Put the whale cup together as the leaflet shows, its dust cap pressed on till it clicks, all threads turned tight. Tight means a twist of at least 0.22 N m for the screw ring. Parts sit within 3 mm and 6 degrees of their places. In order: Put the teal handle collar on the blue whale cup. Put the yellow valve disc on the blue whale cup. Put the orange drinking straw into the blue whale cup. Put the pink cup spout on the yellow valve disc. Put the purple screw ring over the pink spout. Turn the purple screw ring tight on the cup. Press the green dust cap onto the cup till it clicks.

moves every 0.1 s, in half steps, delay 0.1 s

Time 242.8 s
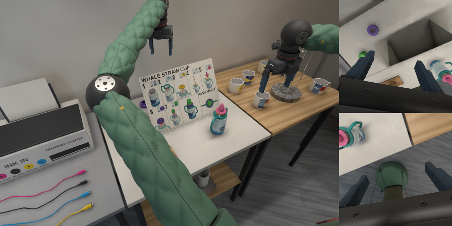C542 R598617415500600500596500528110e718588397 L484606479500600500597500477080e449579360

B511571465
B510569466
B510566468
B509562470
B508558471
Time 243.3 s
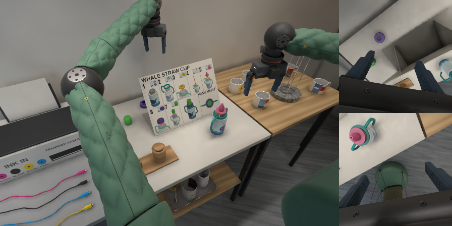C542 R583617410500600500598500518110e703588381 L476606486501600500594499466080e431579371

B507550475
B506540480
B504531485
B502519490
hold
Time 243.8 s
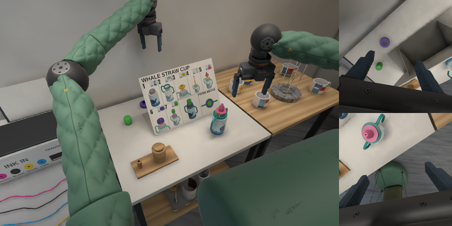C542 R571617407500600500600500509110e688588367 L472606492501600500591500458080e416579381

hold
hold
hold
hold
hold
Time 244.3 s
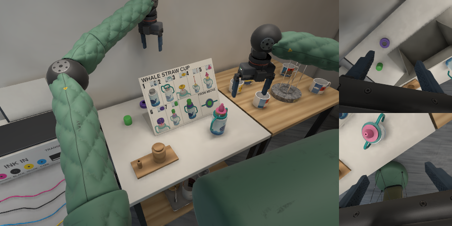C542 R572618407500600500600500509110e688588367 L473606492500600500591500458080e416579381

hold
hold
R499500497 L498502495
R496508505490504503500 L491528490500502500500
R494520515481508504500 L482560487500504500500
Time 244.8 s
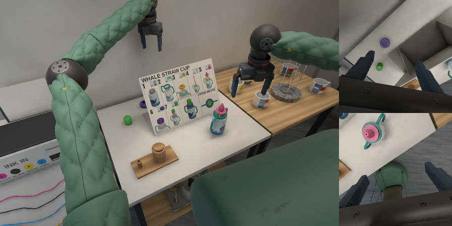C542 R572618407500600500600500509110e688589368 L472606492500600500591500458080e415580381

R493530525472512506500 L472590483500506500500e468552500
R489536528467512507500 L469602480500508500492e461558496
R490536531465512508500 L470606478500508500500e462558494
R492534531465512508490 L473604477500508500500e467560496
R493536534465514508500 L471606476500508500500e468560494
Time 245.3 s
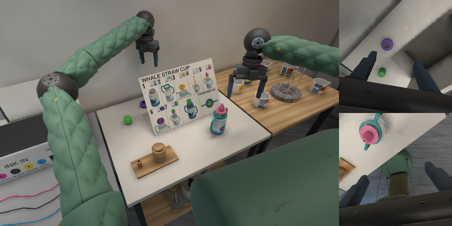C542 R570626414492596473600507497110e685596373 L466631488500600500588500452072e402592377

R491534535467514509500 L470604478500508500500e474560496
R488534536467514509500 L470608478500508500500e474562494
R488534536467514509500 L472608479501508498500e478560496
R491532535467514507500 L472604479499508497500e481558495
R493534536465514508500 L471602476500508500500e481556493
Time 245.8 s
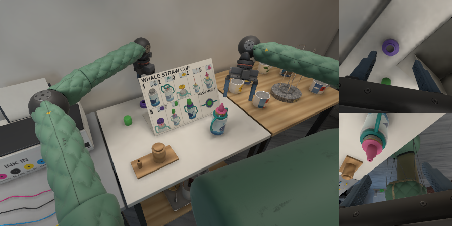C542 R568636424480582447598512482100e680605379 L459659483500600500584500446072e392605373

R491532535465514508500 L477578483500506500500e492544499
R492532533467514509500 L486554486500504500500
R492530531467514507500 L494524493
R493532529467514509500 L498508495
R492530527467512509500e467544526 Le515508512
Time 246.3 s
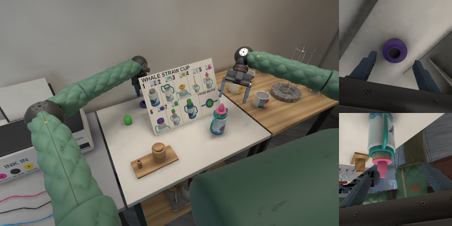C542 R566645433467561428594511466100e675616384 L455675480500600500582500443072e389611371

R493532523465514508500e467546524
R492530521465514508500e467546524
R494530517467514509500
R493530512467514509500 L499498497
R495528509467512507500
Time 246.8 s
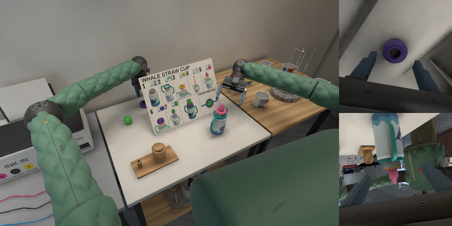C542 R565654439454534418588505453100e671626387 L455675480500600500582500443072e389611371

R497522503474510505500
R497514501481508504500
R498502499490504503500
hold
R499496497
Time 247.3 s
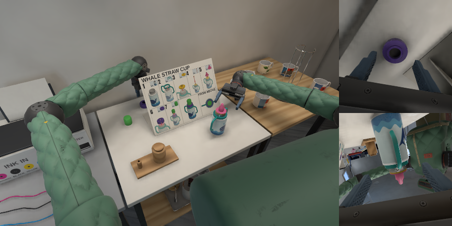C542 R564658441447517417585500447100e671632387 L455675480500600500582500443072e389611371

hold
L501502498
L500524500
L500550500
L498560499
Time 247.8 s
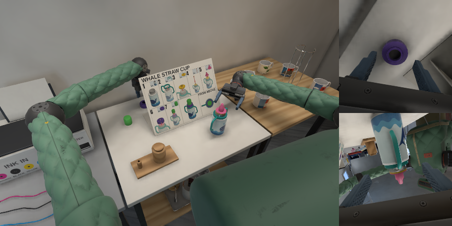C542 R564658441447517417585500447100e671632387 L455678480500600500582500443072e389612371

L498550499
L499528497
hold
L501496498
L501496498500500500480
